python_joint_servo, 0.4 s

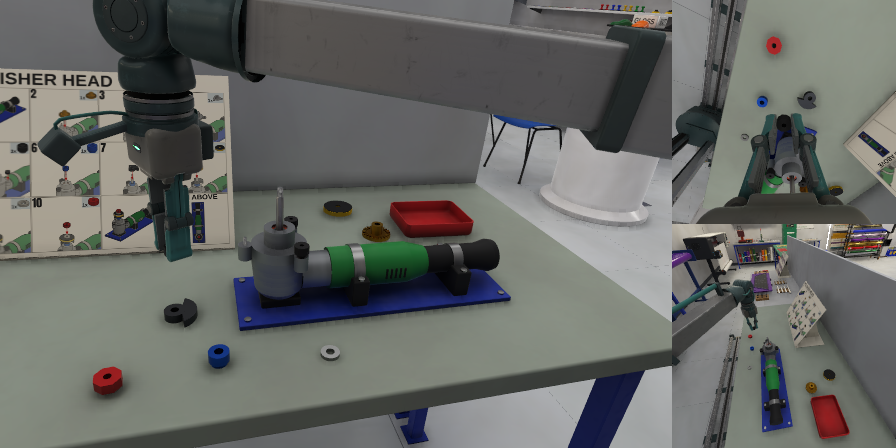R joints 30 93 256 256 0 -93 -57, 892 -484 150, 0 0 -100, 46 -89 0, 18. Torso joints 687. Base. Camera 846 -4 403, -25 -86 -44, -97 25 7
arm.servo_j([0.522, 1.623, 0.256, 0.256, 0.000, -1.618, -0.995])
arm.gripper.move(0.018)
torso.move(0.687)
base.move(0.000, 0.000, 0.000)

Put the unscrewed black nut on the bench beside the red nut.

arm.servo_j([0.497, 1.524, 0.260, 0.260, 0.005, -1.520, -0.525])
arm.gripper.move(0.014)
